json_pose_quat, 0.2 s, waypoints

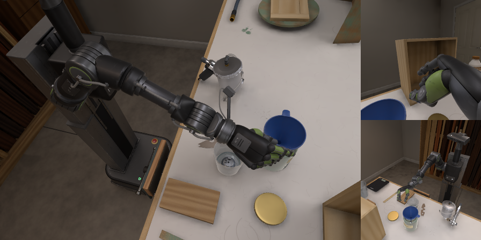R 739 -203 1141, 74 33 -58, 59 -73 34, 29, tips 16 21 114, 24 78 114, 6 54 114, -11 55 112, -27 54 98. Camera 635 -498 1678, -25 50 -83, 95 29 -12
{"arm": {"position": [0.739, -0.203, 1.141], "rotation": [0.004, 0.809, 0.368, 0.458], "gripper": 0.029, "thumb": [0.016, 0.021, 0.114], "index": [0.024, 0.078, 0.114], "middle": [0.006, 0.054, 0.114], "ring": [-0.011, 0.055, 0.112], "little": [-0.027, 0.054, 0.098]}}

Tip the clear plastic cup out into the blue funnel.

{"arm": {"gripper": 0.019, "thumb": [0.016, 0.031, 0.114], "index": [0.025, 0.077, 0.114], "little": [-0.028, 0.057, 0.098]}}
